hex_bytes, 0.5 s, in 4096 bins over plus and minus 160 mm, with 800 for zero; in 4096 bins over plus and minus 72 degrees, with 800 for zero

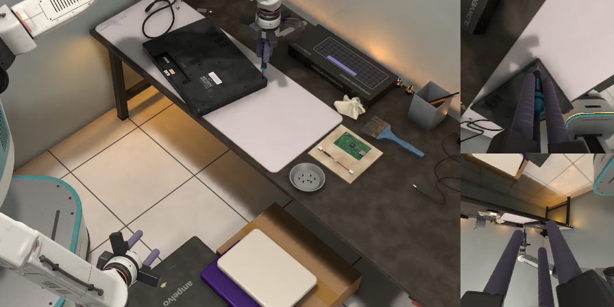R -162 1422 860, 23 57 79, -70 66 -27, 48. L 137 1457 1526, 0 100 0, 17 0 -98, 17. Camera 1582, 2 78 62, 100 -3 0

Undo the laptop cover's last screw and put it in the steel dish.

8008008008008008009567F880080E8017FC56AFF5
